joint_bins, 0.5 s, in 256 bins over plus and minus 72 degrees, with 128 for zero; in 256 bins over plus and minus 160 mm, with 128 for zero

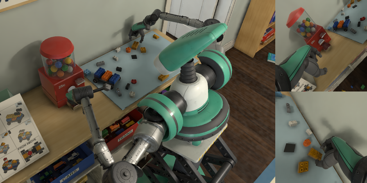R joints 115 62 -103 82 99 -50 -6, 652 -328 60, 0 0 -100, 91 41 0, 29, tips 15 16 124, 15 77 125, 6 43 74, -10 41 66, -22 39 59. L joints 99 110 -60 133 107 -69 4, 393 335 179, 0 -1 -100, -92 38 0, 29, tips 15 -17 124, 15 -77 126, 6 -44 74, -10 -40 66, -22 -39 59. Torso joints 146. Base. Camera -280 829 1140, 42 -55 -72, -75 -66 6

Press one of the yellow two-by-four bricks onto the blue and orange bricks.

123 127 128 127 126 133 128 50 128 133 128 128 121 128 128 128 128 128 128 128 128 128 128 128 128 128 128 128 128 128 76 128 128 128 128 128 128 128 128 128 128 128 128 128 128 128 128 128 128 128
